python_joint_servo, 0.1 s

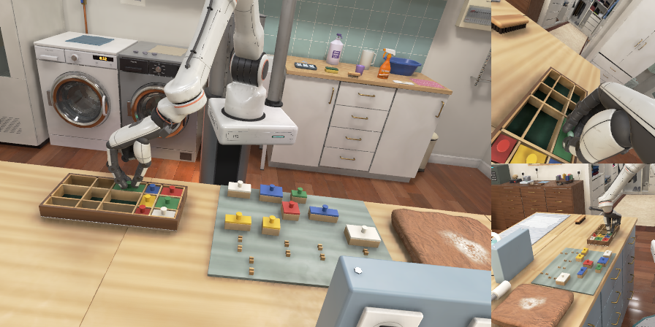R joints 34 24 116 -71 52 105, 433 -398 57, 0 -1 -100, -32 -95 1, 4, tips 21 55 176, 34 80 178, 9 79 178, -14 60 80, -31 59 72. Torso joints 589. Base. Camera 1259 -342 579, -84 26 -48, 23 96 12
arm.servo_j([0.586, 0.418, 2.028, -1.232, 0.905, 1.839])
arm.gripper.move(0.004)
arm.move_thumb(0.021, 0.055, 0.176)
arm.move_index(0.034, 0.080, 0.178)
arm.move_middle(0.009, 0.079, 0.178)
arm.move_ring(-0.014, 0.060, 0.080)
arm.move_little(-0.031, 0.059, 0.072)
torso.move(0.589)
base.move(0.000, 0.000, 0.000)

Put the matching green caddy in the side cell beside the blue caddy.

arm.servo_j([0.585, 0.418, 2.027, -1.233, 0.907, 1.838])
arm.gripper.move(0.000)
arm.move_thumb(0.021, 0.056, 0.176)
arm.move_middle(0.009, 0.079, 0.177)
arm.move_ring(-0.014, 0.061, 0.080)
arm.move_little(-0.030, 0.059, 0.072)
